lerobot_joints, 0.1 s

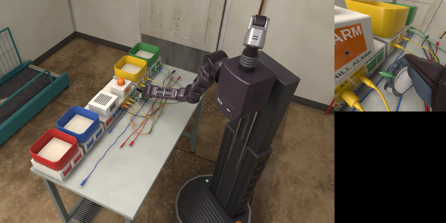R joints -3 21 44 67 -18 -55 112, 256 -616 19, 44 -28 -85, -68 -72 -12, 2, tips 13 28 90, 15 48 92, 5 38 53, -8 36 47, -18 35 43. Torso joints 839. Base. Camera 791 651 1262, -36 -61 -70, -88 48 4
{"j1.pos": -2.9, "j2.pos": 21.2, "j3.pos": 43.9, "j4.pos": 66.6, "j5.pos": -18.5, "j6.pos": -54.6, "j7.pos": 111.5, "grip.pos": 2, "thumb_x.pos": 13.2, "thumb_y.pos": 28.1, "thumb_z.pos": 90.1, "index_x.pos": 15.3, "index_y.pos": 47.7, "index_z.pos": 91.9, "middle_x.pos": 5.3, "middle_y.pos": 37.5, "middle_z.pos": 52.6, "ring_x.pos": -8.4, "ring_y.pos": 35.8, "ring_z.pos": 46.7, "little_x.pos": -18.3, "little_y.pos": 35.5, "little_z.pos": 43.0, "t1.pos": 838.9, "forward.pos": 0.0, "left.pos": 0.0, "turn_left.pos": 0.0}

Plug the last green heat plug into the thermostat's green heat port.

{"j1.pos": -0.6, "j2.pos": 20.8, "j3.pos": 46.4, "j4.pos": 67.1, "j5.pos": -17.4, "j6.pos": -57.6, "j7.pos": 117.5, "grip.pos": 0, "thumb_x.pos": 16.9, "thumb_y.pos": 44.5, "thumb_z.pos": 81.2, "index_x.pos": 19.2, "index_y.pos": 31.7, "index_z.pos": 81.2, "middle_x.pos": 5.3, "middle_y.pos": 37.5, "middle_z.pos": 52.5, "ring_x.pos": -8.5, "ring_y.pos": 35.3, "ring_z.pos": 47.1, "little_x.pos": -18.1, "little_y.pos": 35.5, "little_z.pos": 43.0, "t1.pos": 838.9, "forward.pos": 0.1, "left.pos": 0.0, "turn_left.pos": 0.0}
